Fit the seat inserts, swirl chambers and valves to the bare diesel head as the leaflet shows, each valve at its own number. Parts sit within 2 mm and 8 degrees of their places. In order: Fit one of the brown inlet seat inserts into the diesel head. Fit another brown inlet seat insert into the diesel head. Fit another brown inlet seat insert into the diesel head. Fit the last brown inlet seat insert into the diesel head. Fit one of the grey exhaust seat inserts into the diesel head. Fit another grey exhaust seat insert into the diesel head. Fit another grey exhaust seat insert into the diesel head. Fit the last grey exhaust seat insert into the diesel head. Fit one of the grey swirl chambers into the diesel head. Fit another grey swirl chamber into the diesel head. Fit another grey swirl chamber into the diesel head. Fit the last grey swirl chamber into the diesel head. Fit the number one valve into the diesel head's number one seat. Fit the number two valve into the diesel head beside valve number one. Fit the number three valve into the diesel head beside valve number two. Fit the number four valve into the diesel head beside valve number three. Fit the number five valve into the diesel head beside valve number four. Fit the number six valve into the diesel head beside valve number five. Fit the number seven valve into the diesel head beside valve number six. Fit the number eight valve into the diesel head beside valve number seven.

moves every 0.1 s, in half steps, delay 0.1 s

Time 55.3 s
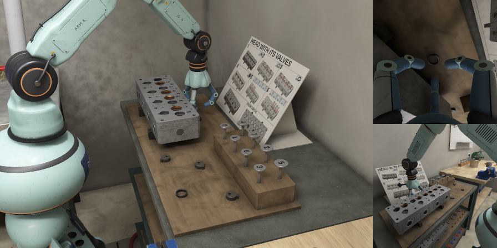C527 R506656587500600500568500426044t500470632i526515633m474515633e453534551

R499512499
R500506500
hold
hold
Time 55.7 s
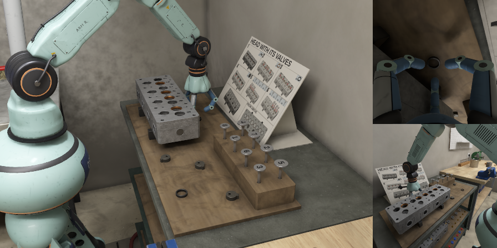C527 R506660586500600500567500426044t500470632i526515633m474515633e454536552

hold
R500512500
R500524500
R501528501
